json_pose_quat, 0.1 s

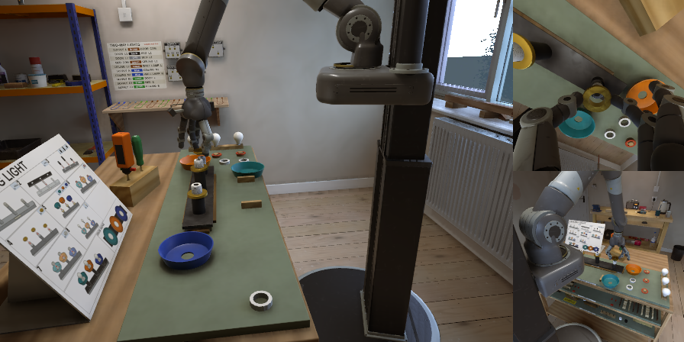R 565 22 140, 0 0 -100, 74 -67 0, 46, tips 0 -39 176, 30 95 176, 0 31 177, -30 95 176. Base. Camera 123 1091 476, 21 -91 -35, -98 -21 -3
{"arm": {"position": [0.565, 0.022, 0.140], "rotation": [0.000, -0.914, -0.405, 0.001], "gripper": 0.046, "thumb": [0.000, -0.039, 0.176], "index": [0.030, 0.095, 0.176], "middle": [0.000, 0.031, 0.177], "ring": [-0.030, 0.095, 0.176]}, "base": [0.000, 0.000, 0.000]}

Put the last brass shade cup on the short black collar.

{"arm": {"position": [0.565, 0.022, 0.135], "gripper": 0.032, "thumb": [0.000, -0.025, 0.173], "middle": [0.000, 0.010, 0.171]}}
